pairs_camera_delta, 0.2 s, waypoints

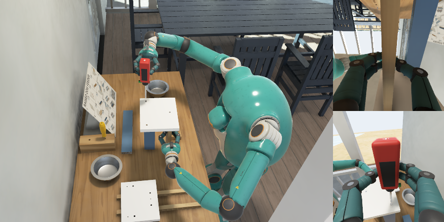R -95 -177 1280, -8 80 -60, -100 -7 5, 35, tips 0 -26 145, 12 26 146, -12 26 146. L 12 105 1426, -7 -67 74, -100 0 -10, 11, tips 0 14 145, 12 -14 146, -12 -13 146. Base. Camera 1283, 4 -73 -68

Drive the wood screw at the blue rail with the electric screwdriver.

R: position x=+1 y=+1 z=+2 grip=-15 thumb thumb_x=+0 thumb_y=+38 thumb_z=-19 index index_x=+0 index_y=-32 index_z=-14 middle middle_x=+0 middle_y=-32 middle_z=-14 | L: position x=+0 y=+1 z=+0 rotation rx=-0.2 ry=-0.1 rz=+0.2 grip=-11 thumb thumb_x=+0 thumb_y=-35 thumb_z=-22 index index_x=+0 index_y=+32 index_z=-19 middle middle_x=+0 middle_y=+27 middle_z=-13 | base forward=+0 left=+0 turn_left=+0.0
